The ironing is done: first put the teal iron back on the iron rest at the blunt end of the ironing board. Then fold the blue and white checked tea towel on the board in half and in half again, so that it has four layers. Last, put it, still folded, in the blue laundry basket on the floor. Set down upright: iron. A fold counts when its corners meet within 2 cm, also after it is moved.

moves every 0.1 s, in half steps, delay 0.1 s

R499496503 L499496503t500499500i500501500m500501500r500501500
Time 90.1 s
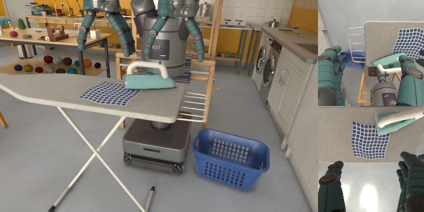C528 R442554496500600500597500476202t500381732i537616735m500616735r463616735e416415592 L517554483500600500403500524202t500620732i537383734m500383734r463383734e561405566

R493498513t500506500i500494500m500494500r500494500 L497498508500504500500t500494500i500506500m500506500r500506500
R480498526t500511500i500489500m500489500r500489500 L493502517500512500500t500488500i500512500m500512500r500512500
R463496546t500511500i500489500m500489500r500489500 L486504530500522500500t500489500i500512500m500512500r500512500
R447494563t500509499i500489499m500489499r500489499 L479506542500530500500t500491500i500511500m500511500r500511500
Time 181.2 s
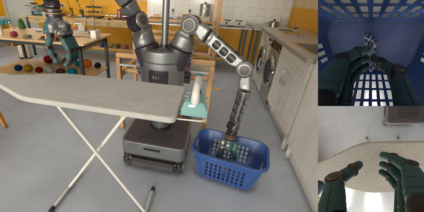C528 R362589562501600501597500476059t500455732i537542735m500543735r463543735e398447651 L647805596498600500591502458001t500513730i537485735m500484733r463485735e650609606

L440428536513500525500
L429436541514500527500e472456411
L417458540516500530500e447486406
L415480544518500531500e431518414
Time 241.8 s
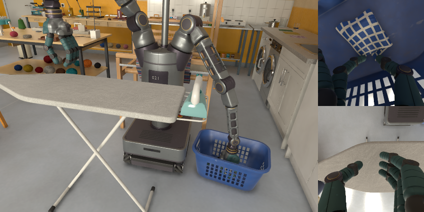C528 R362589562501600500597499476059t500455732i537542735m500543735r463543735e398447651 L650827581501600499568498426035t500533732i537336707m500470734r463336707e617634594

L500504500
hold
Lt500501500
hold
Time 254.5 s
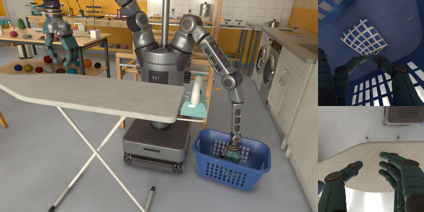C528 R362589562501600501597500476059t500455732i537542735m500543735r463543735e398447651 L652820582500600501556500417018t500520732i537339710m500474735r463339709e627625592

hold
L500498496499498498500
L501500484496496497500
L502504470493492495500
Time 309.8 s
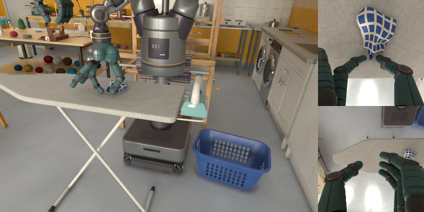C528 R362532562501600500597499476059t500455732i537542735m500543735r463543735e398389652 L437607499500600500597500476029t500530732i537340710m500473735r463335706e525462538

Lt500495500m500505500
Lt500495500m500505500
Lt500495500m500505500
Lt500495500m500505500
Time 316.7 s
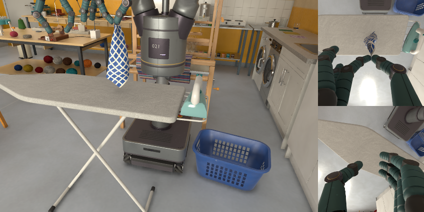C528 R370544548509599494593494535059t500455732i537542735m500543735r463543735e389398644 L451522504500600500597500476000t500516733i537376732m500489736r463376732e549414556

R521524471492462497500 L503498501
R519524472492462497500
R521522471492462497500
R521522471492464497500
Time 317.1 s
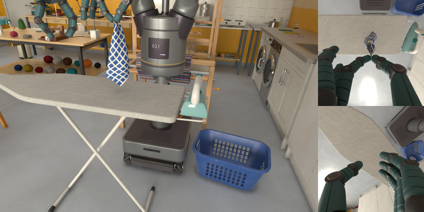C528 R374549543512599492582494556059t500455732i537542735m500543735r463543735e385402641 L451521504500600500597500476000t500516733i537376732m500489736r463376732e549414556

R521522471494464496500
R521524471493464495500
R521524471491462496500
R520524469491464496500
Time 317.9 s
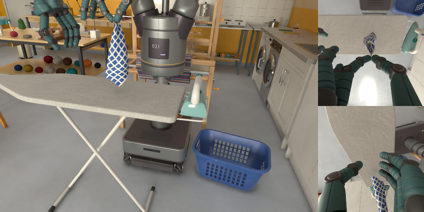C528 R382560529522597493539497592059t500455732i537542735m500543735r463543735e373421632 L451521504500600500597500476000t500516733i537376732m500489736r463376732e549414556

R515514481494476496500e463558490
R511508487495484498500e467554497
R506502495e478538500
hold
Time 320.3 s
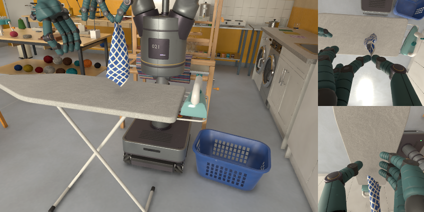C528 R385564525525597494524500597059t500455732i537542735m500543735r463543735e367430632 L453522507500600500599500485000t500516733i537376732m500489736r463376732e550412558

L518502540500470500500
L518504540500470500500
L518502540503472501500
L519504542503472501500
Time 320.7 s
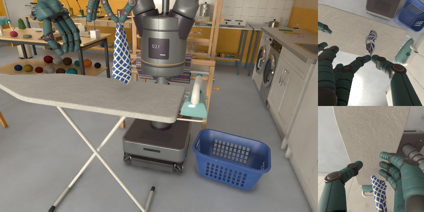C528 R385564525525597494524500597059t500455732i537542735m500543735r463543735e367430632 L455524514500600499600500504000t500516733i537376732m500489736r463376732e553408561

L518502540503472501500
L519504542502470499500
L519502542502470499500
L519502542502472499500
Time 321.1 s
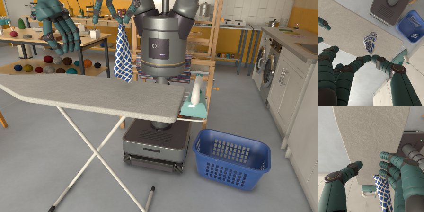C528 R385564525525597494524500597059t500455732i537542735m500543735r463543735e367430632 L459525522500600500597500525000t500516733i537376732m500489736r463376732e556403566

L518502540502472499500
L520504539502472499500
L518504540501470502500
L518504540501472502500
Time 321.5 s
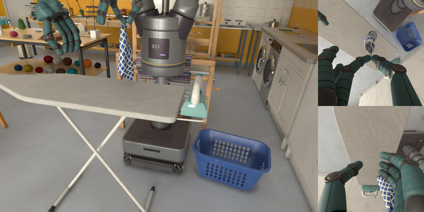C528 R385564525525597494524500597059t500455732i537542735m500543735r463543735e367430632 L462526530501600500590500544000t500516733i537376732m500489736r463376732e557399571

L516516532502476499500
L512530519502480499500
L504544500502488499500
L502548486
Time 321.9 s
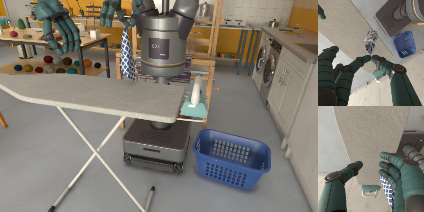C528 R385563525525597494524500597059t500455732i537542735m500543735r463543735e367430632 L464532534500600500581500559000t500516733i537376732m500489736r463376732e557396573

L497550477e483538459
L497548472501500502500
L495546469
L492542463
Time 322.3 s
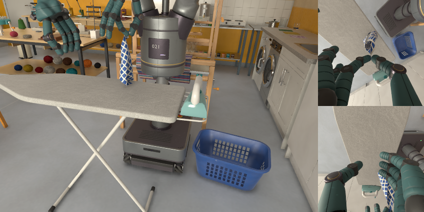C528 R385564525525597494524500597059t500455732i537542735m500543735r463543735e367430632 L463543529501600501581499559000t500516733i537376732m500489736r463376732e554403566

L491540462
L492542459
L492540459
L494540458
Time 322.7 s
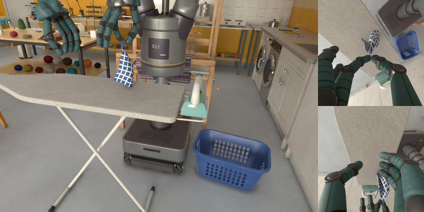C528 R385564525525597494524500597059t500455732i537542735m500543735r463543735e367430632 L460552520501600502581498559000t500516733i537376732m500489736r463376732e550411560

L494540458
L492542459
L492540459
L492540459
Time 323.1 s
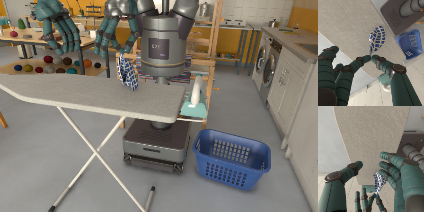C528 R385563525525597494524500597059t500455732i537542735m500543735r463543735e367430632 L459560513501600502581498559000t500516733i537376732m500489736r463376732e547416555

L494540458
L492542459
L492542459e481550472
L492540459e481550472
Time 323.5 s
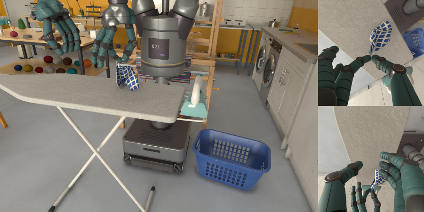C528 R385564525525597494524500597059t500455732i537542735m500543735r463543735e367430632 L457569504501600502581498559000t500516733i537376732m500489736r463376732e542425550

L491538457e480550474
L491538457e477550478
L491536457e478550480
L491534457e479548481
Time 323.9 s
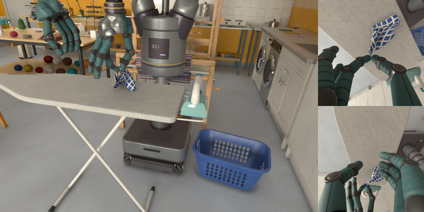C528 R385564525525597494524500597059t500455732i537542735m500543735r463543735e367429632 L455578495501600502581498559000t500516733i537376732m500489736r463376732e539434545

L491530457e477548482
L491532457e474550484
L491530457e477552485
L491530455e477554485
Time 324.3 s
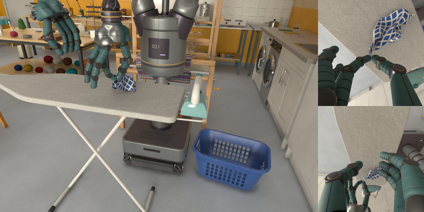C528 R385564525525597494524500597059t500455732i537542735m500543735r463543735e367429632 L452586485501600502581498559000t500516733i537376732m500489736r463376732e533446541

L491530457e476554488
L491530457e472554490
L491526462e473552491
L494520467e478544493
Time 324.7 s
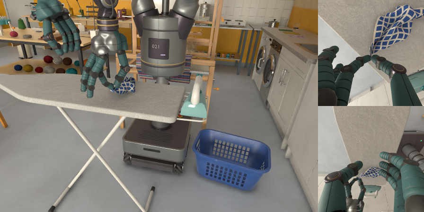C528 R385564525525597494524500597059t500455732i537542735m500543735r463543735e367429632 L450592477500600502581498559000t500516733i537376732m500489736r463376732e530454539

L498510483e487528496
L502502495e493512499
Le496506500
hold
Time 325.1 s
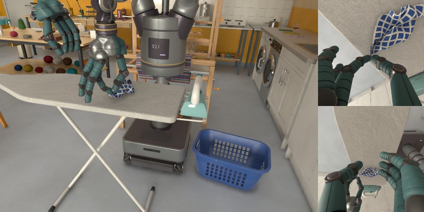C528 R385564525525597494524500597059t500455732i537542735m500543735r463543735e367429632 L450594474500600501581499559000t500516733i537376732m500489736r463376732e528459538

hold
hold
hold
Rt500499500i500502500m500501500r500501500
Rt500487504i500522504m500513503r500521504
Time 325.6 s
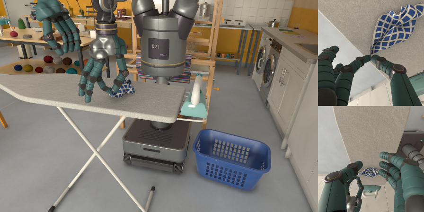C528 R385564525525597494524500597059t500455732i537542735m500543735r463543735e367430632 L449594474500600501581499559000t500516733i537376732m500489736r463376732e528459538

Rt500462507i500562502m500537506r500560503
Rt500442503i500587490m500559502r500588490
Rt500440496i500592470m500557496r500592470
Rt500460493m500538494r500560471
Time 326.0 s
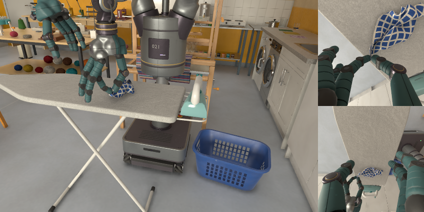C528 R385564525525597494524500597170t500402738i537633728m500600739r463633728e367430632 L449594474500600501581500559000t500516733i537376732m500489736r463376732e528459538

Rt500479494m500517496r500527483
Ri500511491r500511491
Rt500495498
R505496502t500506499m500497499 L501496502
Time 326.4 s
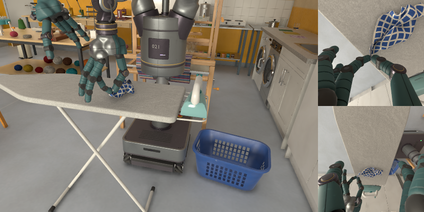C528 R385564525525597494524500597202t500382732i537663708m500616735r463662708e367430632 L449594474500600501581500559000t500516733i537376732m500489736r463376732e528459538

R515498503501506502500t500512500m500492500 L501496502504500498500
R528502506501516502500t500512500m500489500 L502496499510500497500
R544506507502526504500t500509500m500489500 L501496497518500495500
R554506508501532506500t500506499m500489499 L503498496522500495500
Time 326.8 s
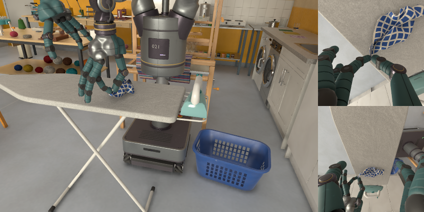C528 R389565526523597492534500594180t500395732i537664707m500604735r463664707e369426632 L449594473502600507581494559000t500516733i537376732m500489736r463376732e525464538

R561506509504534507500t500505499m500490499 L499498498522500495500
R562506511504536507500t500505500m500489500 L502500499520500494500
R564508510504536507500t500507500m500488500 L500500500515500494500
R564508510504536507500t500508500m500487500 L504500503509500495500
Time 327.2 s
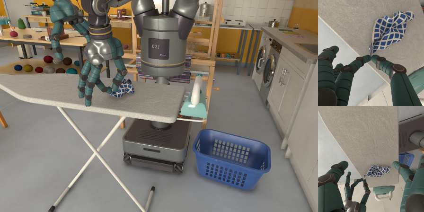C528 R399567527517598489554500584163t500400732i537664707m500592734r463664707e375419630 L449594473504598521580484557000t500516733i537376732m500489736r463376732e516477539

R563508508504534507500t500508500m500488500
R564506510504536507500t500508500m500488500 L505496504499500498500
R565508509504536507500t500508500m500488500
R565508509505536506500t500509500m500488500
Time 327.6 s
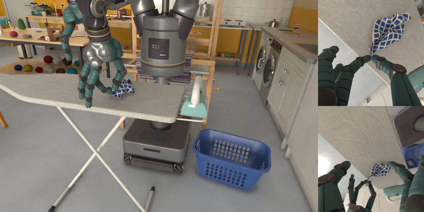C528 R411570529509599487574502567138t500410732i537664707m500576734r463664707e385412624 L449594473506597524580481557000t500516733i537376732m500489736r463376732e510485541

R563510508506536508500t500509500m500488500
R562510506505536506500t500510500m500488500
R564510503503536505500t500510500m500488500
R563510499502536504500t500510500m500488500
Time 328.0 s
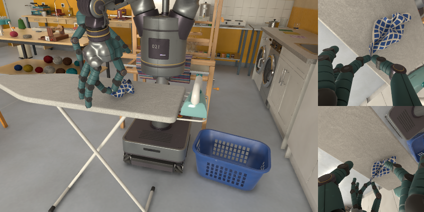C528 R424573530501599488591504542110t500421732i537664707m500559734r463664707e400406614 L449594473506597524580481557000t500516733i537376732m500489736r463376732e509486541

R562510493501536502500t500510500m500488500
R560512489502536499500t500510500m500488500
R558512486501536497500t500511500m500488500
R556512482498536496500t500511500m500489500
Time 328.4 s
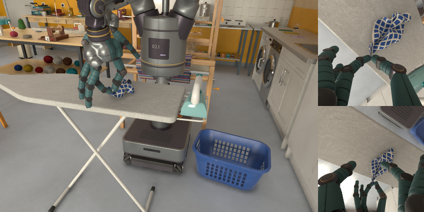C528 R435576527498599489599504516083t500433732i537664707m500545734r463664707e410405605 L449594473506597524580481557000t500516733i537376732m500489736r463376732e510486541

R557512480497536495500t500512500m500495500
R558512481497536495500t500512500m500497500
R558512481498536496500t500512500
R557512480496536497500t500512499
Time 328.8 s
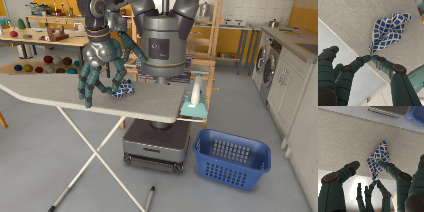C528 R445579524498599488600501493065t500445732i537664707m500539734r463664707e416406600 L449594473506597524580481557000t500516733i537376732m500489736r463376732e510486541

R559514479496536497500t500513499m500499500e546516458
R558518477495536496500t500503499i500498501m500493499r500499501e546518458
R555526472497532495500t500509498i500494505m500482495r500492507
R551536463498524496500t500504500i500501499m500501500r500501500
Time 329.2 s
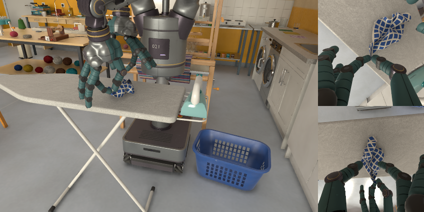C528 R456583519497599487594499467050t500456731i537662708m500535734r463663707e427408592 L449594473506597524580481557000t500516733i537376732m500489736r463376732e510486541

R542542458499516498500t500508499i500499501m500495499r500498501
R533544458497508499500t500500501i500503497m500510503r500504496
R520536465t500499501
R512526476
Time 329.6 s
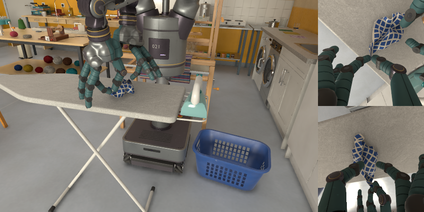C528 R463592510496599488590498456043t500461731i537662708m500533734r463662708e436415582 L449594473506597524580481557000t500516733i537376732m500489736r463376732e510485541

R505512488
hold
hold
hold
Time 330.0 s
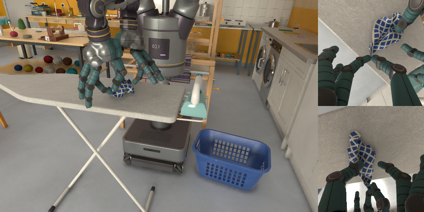C528 R464595508497599487590497457049t500460732i537664706m500537735r463664707e437419579 L449594473506597524580481557000t500516733i537376732m500489736r463376732e510485541

hold
hold
hold
L504496507
hold
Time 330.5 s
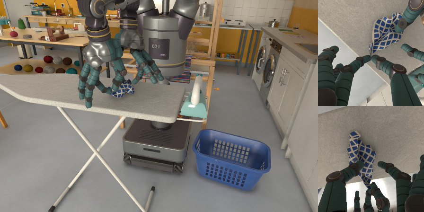C528 R464595508497599487590497457049t500460732i537664706m500537735r463664707e437419579 L449594473506597524580481557000t500516733i537376732m500489736r463376732e510485541

L504496507
hold
hold
R503500501
R506510499
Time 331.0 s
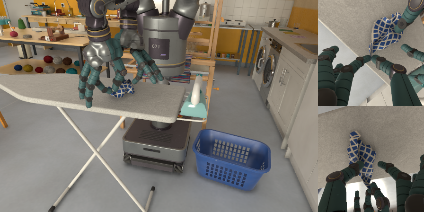C528 R464595508497599487590497457049t500460732i537664706m500537735r463664707e437419579 L449594473506597524580481557000t500516733i537376732m500489736r463376732e510485541

R512522498
R512530498
R511528499
R507526501
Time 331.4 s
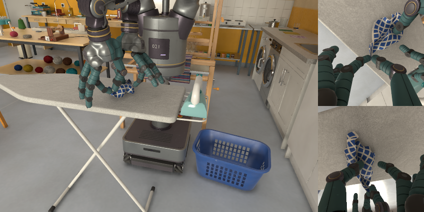C528 R466600507497599487590497457049t500460732i537664706m500537735r463664707e440423576 L449594473506597524580481557000t500516733i537376732m500489736r463376732e510485541

R503524501
R499524503
R499522503
R501512502
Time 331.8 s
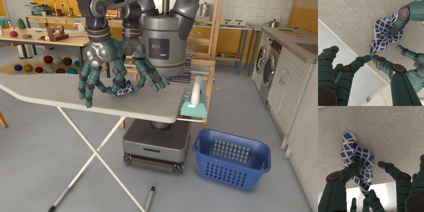C528 R466605507497599487590497457049t500460732i537664706m500537735r463664707e441425574 L449594473506597524580481557000t500516733i537376732m500489736r463376732e510484541

hold
hold
hold
hold
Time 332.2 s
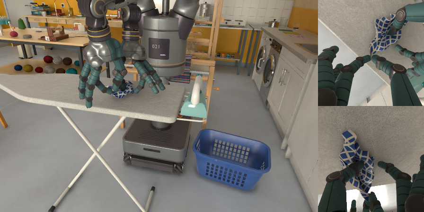C528 R466607507497599487590497457049t500460732i537664706m500537735r463664707e442426573 L449594473506597524580481557000t500516733i537376732m500489736r463376732e510484541

hold
Rt500502500m500497500
Rt500505500m500495500
Rm500495500
Rt500504500m500495500
Rt500504500m500495500
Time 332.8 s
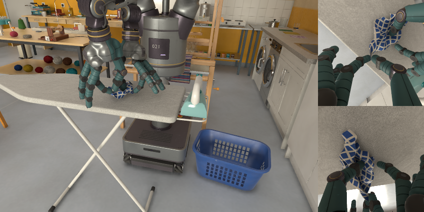C528 R466607507497599487590497457040t500464732i537664706m500533735r463664707e442426573 L449594473506597524580481557000t500516733i537376732m500489736r463376732e510485541

Rt500504500m500495500
Rt500504500m500495500
Rt500504500m500495500
Rt500504500m500495500
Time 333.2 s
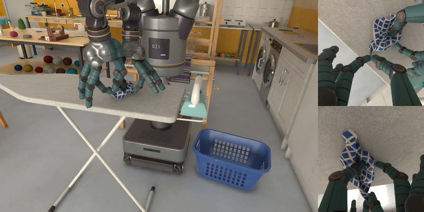C528 R466607507497599487590497457031t500468732i537664706m500527735r463664707e442426573 L449594473506597524580481557000t500516733i537376732m500489736r463376732e510485541

Rt500504500m500495500
Rt500504500m500495500
Rt500504500m500495500
Rt500504500m500495500
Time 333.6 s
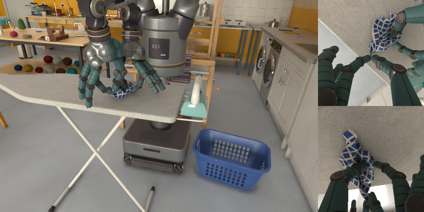C528 R466607507497599487590497457019t500473732i537664706m500521735r463664707e442426573 L449594473506597524580481557000t500516733i537376732m500489736r463376732e510485541

Rt500504500m500495500
Rt500504501m500494500
Rt500504501m500494500
Rt500505500m500494500
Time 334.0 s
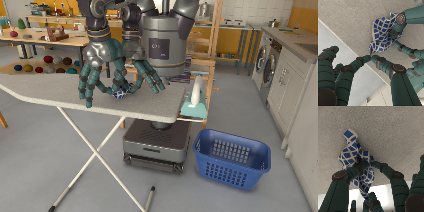C528 R466607507497599487590497457010t500477732i537664706m500515735r463664707e442426573 L449594473506597524580481557000t500516733i537376732m500489736r463376732e510485541

Rt500506500m500494500
Rt500506499m500494499
Rt500506499m500494499
Rt500502499m500497499
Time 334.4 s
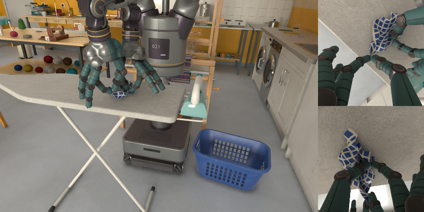C528 R466607507497599487590497457001t500481733i537664706m500511736r463664707e442426573 L449594473506597524580481557000t500516733i537376732m500489736r463376732e510485541

Rt500510496i500497503m500484493r500497503
Rt500519492i500493506m500471485r500493506
Rt500527487i500490508m500460477r500490508
Ri500490508r500490508
Ri500490508r500490508
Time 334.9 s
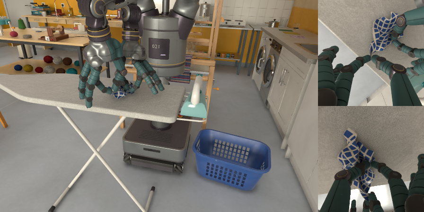C528 R466607507497599487590497457000t500482732i537656713m500510735r463656713e442426573 L449594473506597524580481557000t500516733i537376732m500489736r463376732e510485541

Ri500490507r500490507
Ri500489507r500489507
Ri500489507r500489507
Ri500489506r500489506
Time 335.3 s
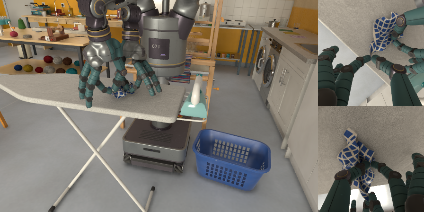C528 R466607507497599487590497457000t500482732i537643722m500510735r463643722e442426573 L449594473506597524580481557000t500516733i537376732m500489736r463376732e510485541

R502490504i500489506r500489506 L503490505
R501476506i500489506r500489506 L505478506
R502464508i500490505r500490505 L509466509
R503458510 L510460511501502502500
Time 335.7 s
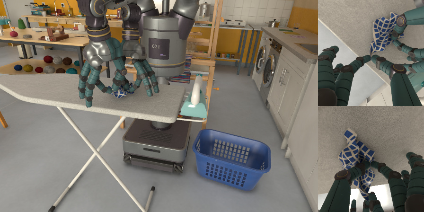C528 R466604507497599486590497457000t500482732i537629730m500510735r463629730e442424575 L450592474506597524580481557000t500516733i537376732m500489736r463376732e512481540

R505458509 L510458511501506502500
R503460510500498500500 L512456510502512504500
R503456510 L511454512502514504500
R501452515501496502500 L511456512503516505500
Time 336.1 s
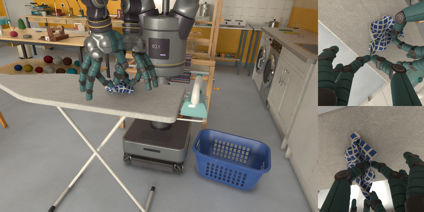C528 R467597509497599486591497458000t500482732i537625732m500510735r463625732e441419578 L451585475506597523583482553000t500516733i537376732m500489736r463376732e515475539

R503446519499492503500 L509460513503518505500
R502444521499488503500 L511462512502520504500
R502440521499486503500 L509462513502520504500
R499438523499486503500 L508462512502518504500
